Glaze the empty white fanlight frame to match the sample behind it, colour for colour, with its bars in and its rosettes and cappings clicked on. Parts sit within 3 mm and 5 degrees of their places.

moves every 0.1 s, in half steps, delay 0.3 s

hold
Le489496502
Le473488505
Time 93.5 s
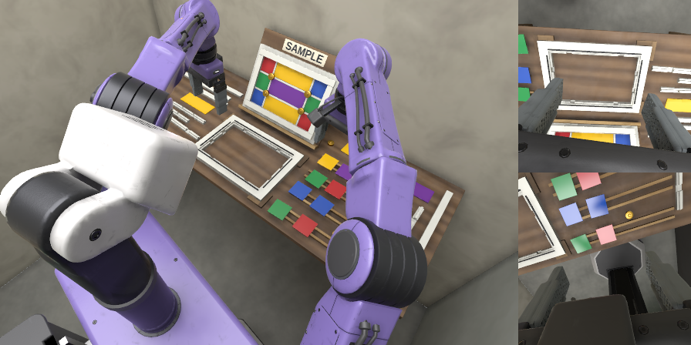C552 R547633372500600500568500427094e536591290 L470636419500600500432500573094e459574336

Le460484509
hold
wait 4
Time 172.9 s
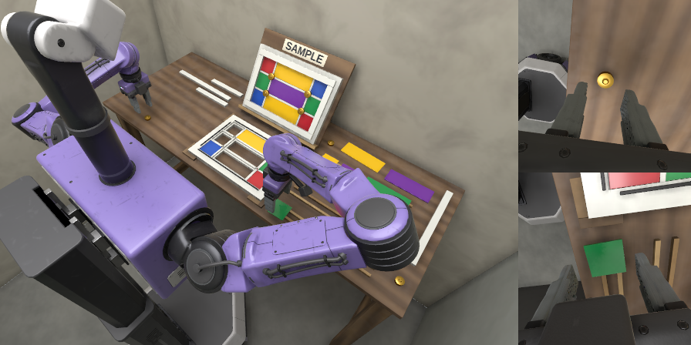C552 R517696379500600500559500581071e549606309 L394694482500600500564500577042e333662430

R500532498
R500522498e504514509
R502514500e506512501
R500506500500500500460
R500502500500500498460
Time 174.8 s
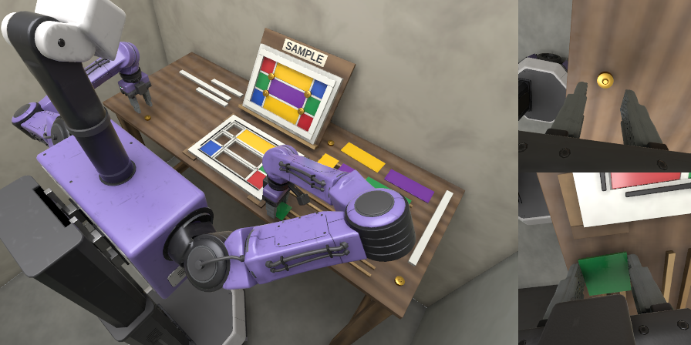C552 R517704378501600499559500581054e550609312 L394694482500600500564500577042e333662430

R432454605504502503500e466468606
R420472622506504503500e461478625
R415486631e455488634
R412494632508504503500
R410498634508502503500
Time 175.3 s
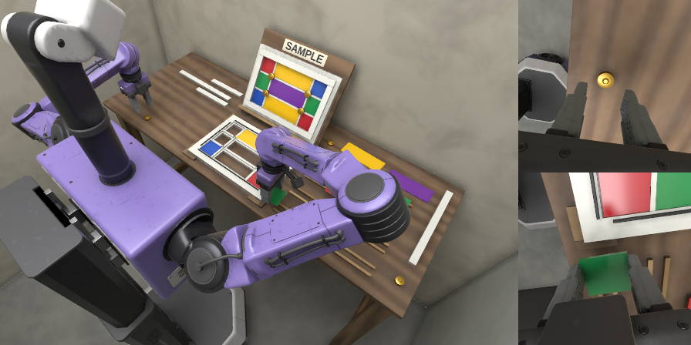C552 R510693390501600501560499580054e545602325 L394694482500600500564500577042e333662430

R410500634508502503500
R410500634508502503500e431522617
R412500634508502503500e429530611
R412500632508504503500e424536604
R412502634509504504500e419542599
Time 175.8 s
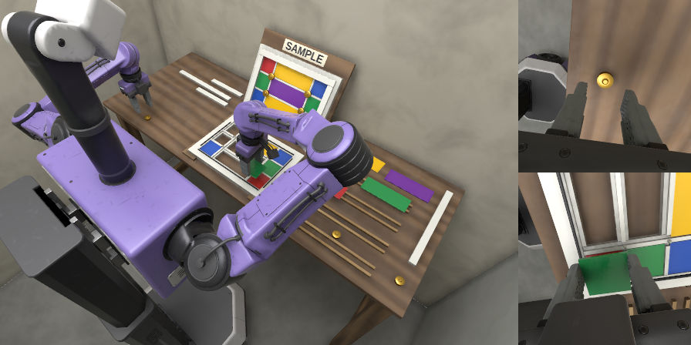C552 R494692414499600503561498579054e533602349 L394694482500600500564500577042e333662430

R414506633e411548593
R417514629508502501500e408558589
R423522618508502501500
R437532596
R454540571506502501500
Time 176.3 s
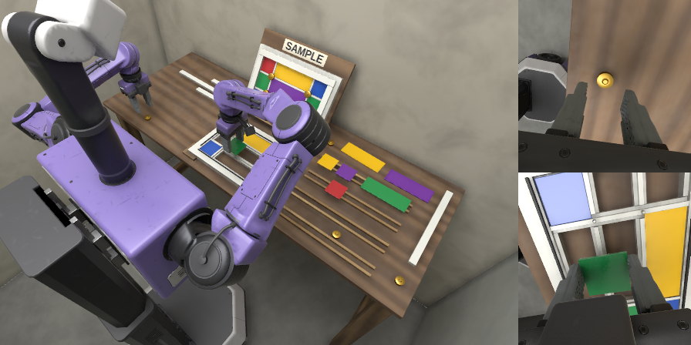C552 R479692438498600507563496578054e518610368 L394694482500600500564500577042e333662430

R474534542
hold
hold
hold
hold
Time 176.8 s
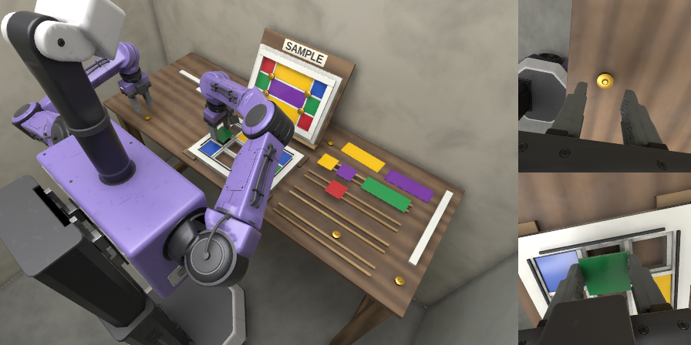C552 R468698453497600509564495577054e506619377 L394694483500600500564500577042e333662430

hold
R502508500
R502516498500500502500
R502518498
R502516498
R503510494
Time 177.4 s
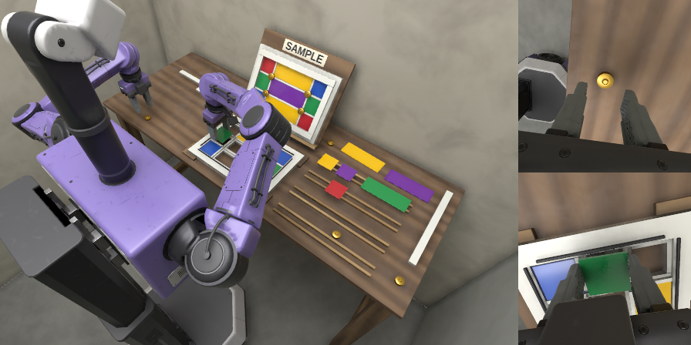C552 R468699454497599510564494577054e506620377 L394694482500600500564500577042e333662430

R502504490
R502502490
R501500492
hold
R500500498500500500511
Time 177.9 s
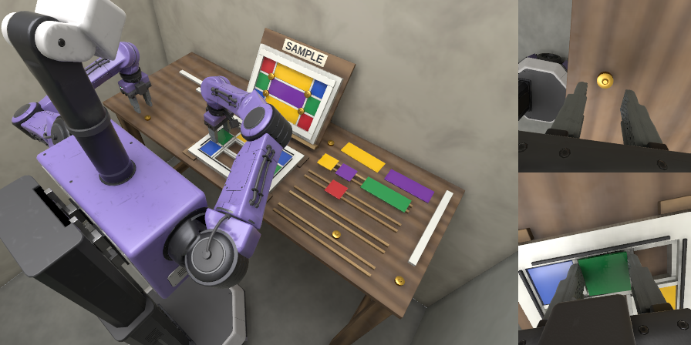C552 R468702453496599510564495577054e507620377 L394694482500600500564500577042e333662430

R500498498
hold
R500494500
R500488500
R504470499
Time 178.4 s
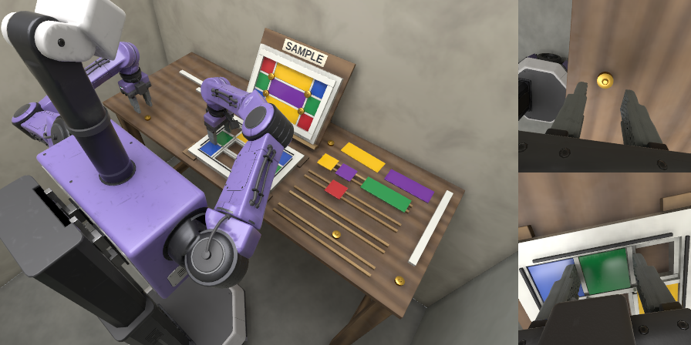C552 R469702453496599510564495577065e508620377 L394694482500600500564500577042e333662430

R514452492
R544446474498500500500e542466471
R578452453e570462454
R607468437496500499500e591464438
R625480428e599468427
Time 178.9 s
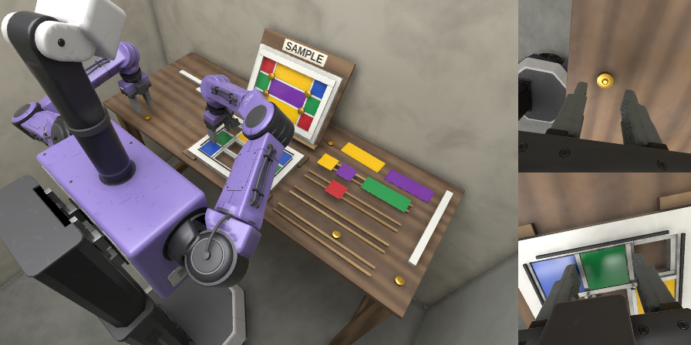C552 R469697452496599510564495577065e509616375 L394694483500600500564500577042e333662430

R635490421496500499500e598476421
R637494420496500499503e593480414
R637498418e588486411
R637500418496500499500e582492409
R637500418496500499500e576498406
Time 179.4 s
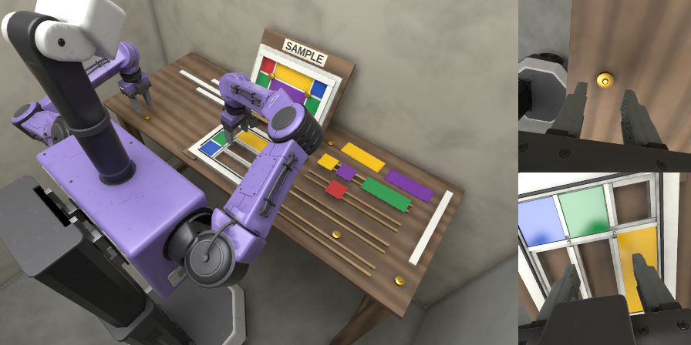C552 R492692439497600509564495577068e526610362 L394694482500600500564500577042e333662430

R637502418494500499500e570504407
R639502418e562506406
R639502418494500497500e556510405
R639502418e550512404
R637500418e544516406
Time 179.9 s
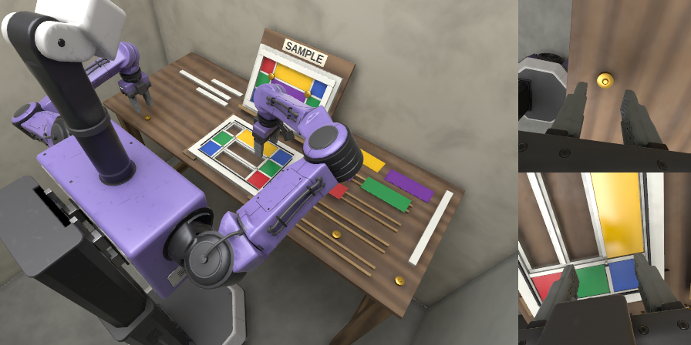C552 R517691425497600507564497577068e541610345 L394694482500600500564500577042e333662430

R637502418496502499500e539520410
R637500418e533520412
R637500420496502497500e527522418
R637500420496500497503e522524423
R637500420494500497500e517524428
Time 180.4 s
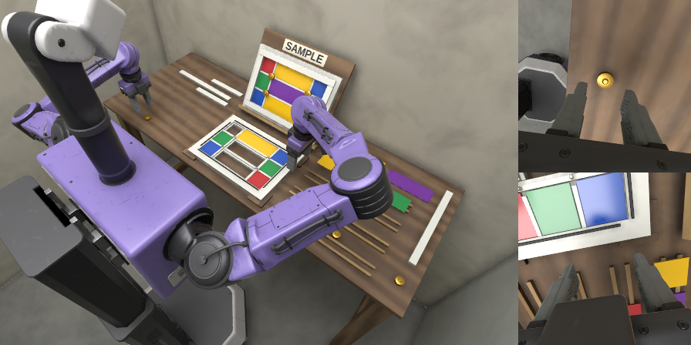C552 R542692410498600505564498577068e549613327 L394694482500600500564500577042e333662430

R637500420e514526435
R637500420
R637502418496500497500
R637502418496500497500
R635500419
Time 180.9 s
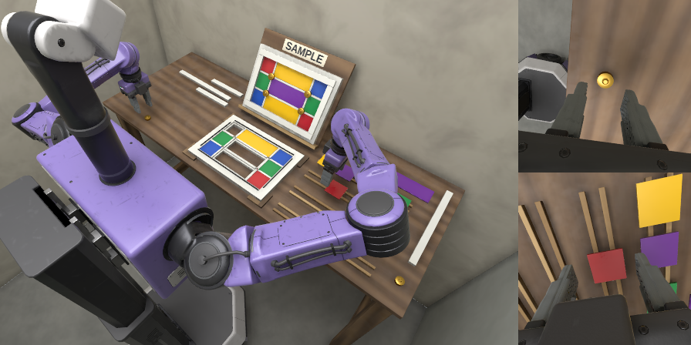C552 R567691396499600503564499577071e553617314 L394694482500600500564500577042e333662430

R632500423496500497500e506524477
R623500427e507524485
R607500437
R585500449
R555500466498502500500
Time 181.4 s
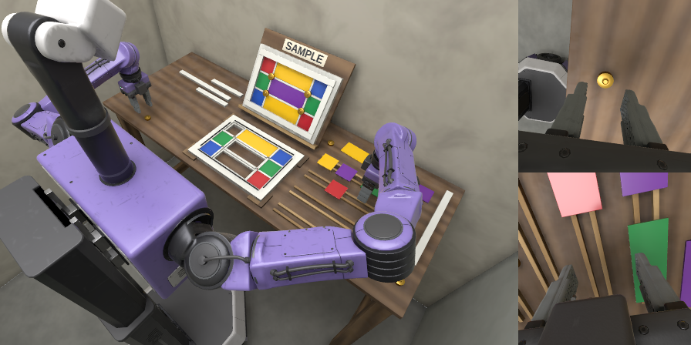C552 R590691383499600502564499577071e554621308 L394694482500600500564500577042e333662430

hold
hold
hold
hold
hold
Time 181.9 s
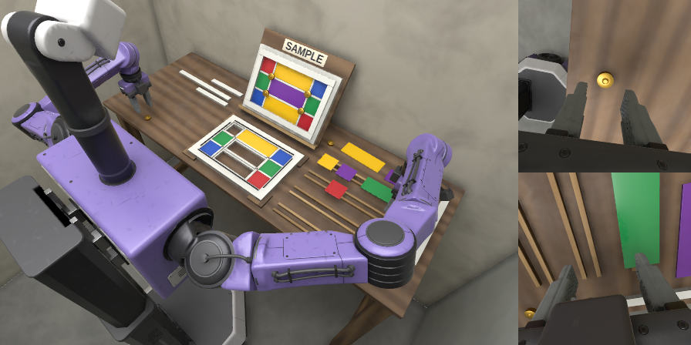C552 R603692375499600501564500576071e555623308 L394694482500600500564500577042e333662430

hold
L497500495 B502500500
L493500493 B505500500
L490500488 B508500500
L487500483 B510500500
L482500478 B512500500
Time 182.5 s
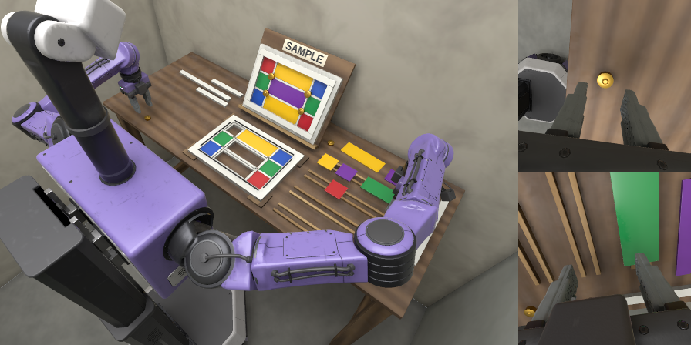C552 R603691375500600500565500576071e555623308 L394694482500600500564500577042e333662430

L476500473 B514500500
L475500471 B515500500
L473500469 B516500500
L471500468 B517500500
L470500466 B517500500
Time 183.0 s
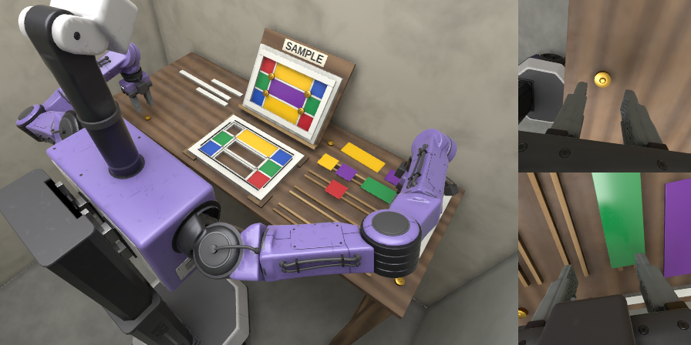C552 R607692380500600500565500576071e559623313 L395694483500600500564500577042e336665430

L472500466 B517500500
L471500468 B516500500
L475500471e492516464 B514500500
L476500473 B512500500
L480500476 B510500500
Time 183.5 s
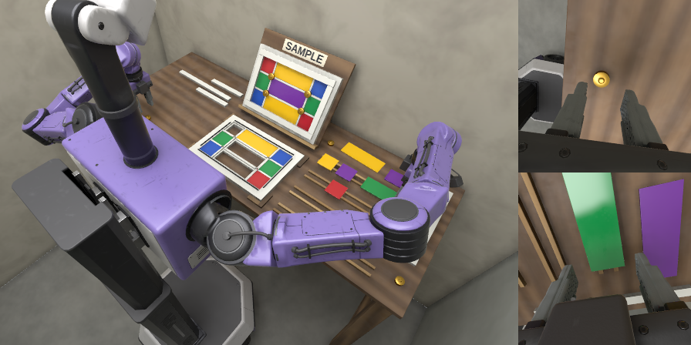C552 R613692386500600500565500576071e564623319 L395694483500600500564500577042e338667428

L483500481 B508500500
L488500486 B506500500
hold
L495500495
hold
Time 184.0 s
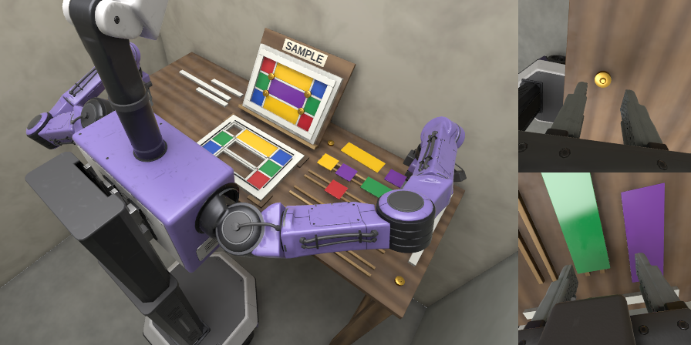C552 R616692390500600500565500576071e568623323 L395694483500600500564500577042e341670426

hold
hold
hold
R512500514
R524500527
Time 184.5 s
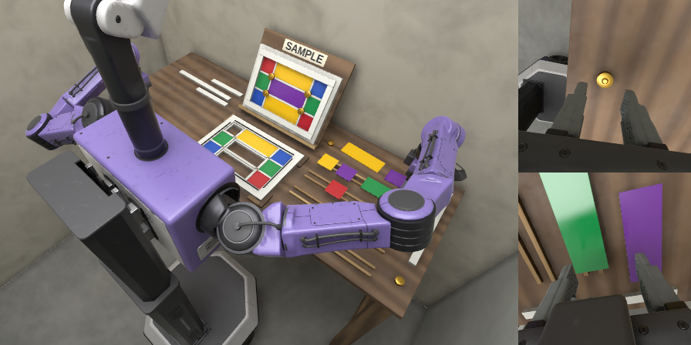C552 R616692390500600500565500576071e568623323 L394694482500600500564500577042e341670426

R539500544
R549502556
R549502556
R543502551500498498500
R530500536
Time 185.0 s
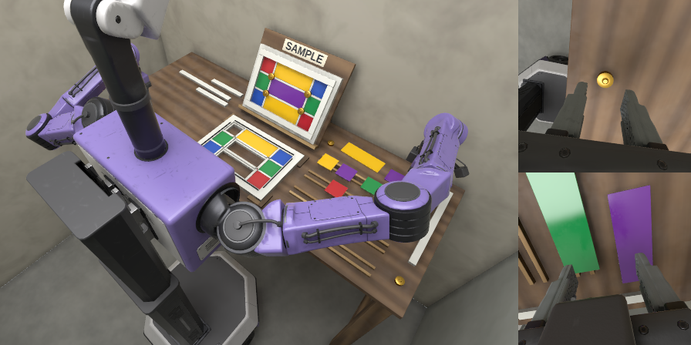C552 R621692395499600500565500576071e568624331 L394694482500600500564500577042e341670426

hold
hold
hold
hold
hold
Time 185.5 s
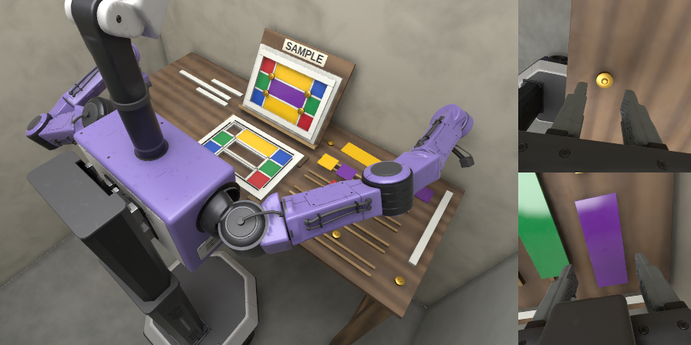C552 R626692401500600500564500577071e567627343 L394694483500600500564500577042e341670426

R500522500
R500542500
R500562500
R500566500500500500497
R500560500500500500497
R498550500500500500500
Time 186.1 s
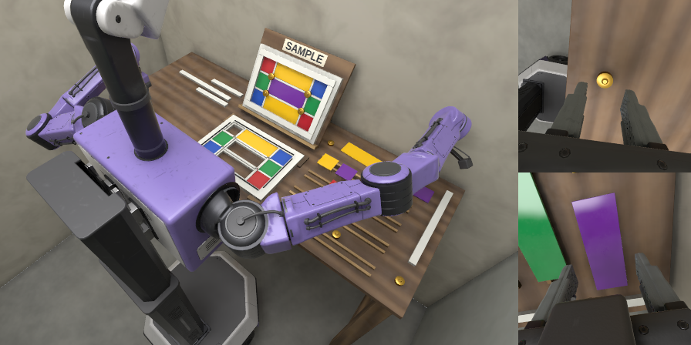C552 R626696402500600500564500577071e567629344 L394694483500600500564500577042e341670426

R498538500
R500528500
hold
R500508500500500500460
R498502500500500500460
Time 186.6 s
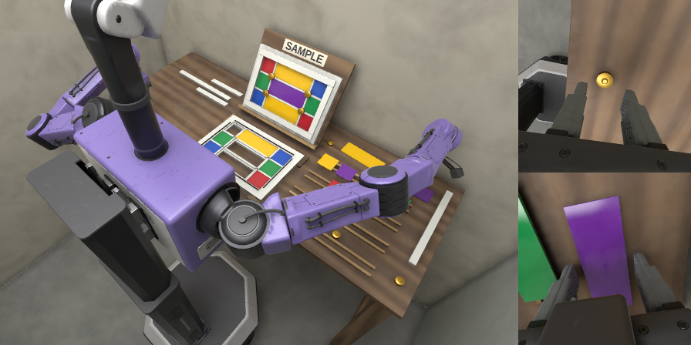C552 R626705402500600500564500577068e567633345 L394694483500600500564500577042e341670426

R498502500500500500490
R498502498500500500490
R500502498500500500490
hold
hold
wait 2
